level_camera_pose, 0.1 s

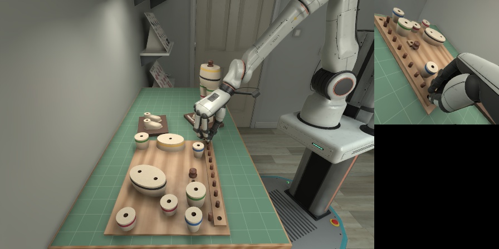R 89 439 662, -6 100 -3, -87 -7 -49, 0, tips 22 56 176, 34 73 177, 9 77 178, -14 57 85, -30 58 77. Base. Camera 492, 0 50 87, 100 -1 0
R522610415494600497413493451000t500500500i500500500m500500500r500500500l500500500 B500500500

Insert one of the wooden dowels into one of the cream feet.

R517603418494600497412493452000t501510497i499496499m500495498r500501497l500501498
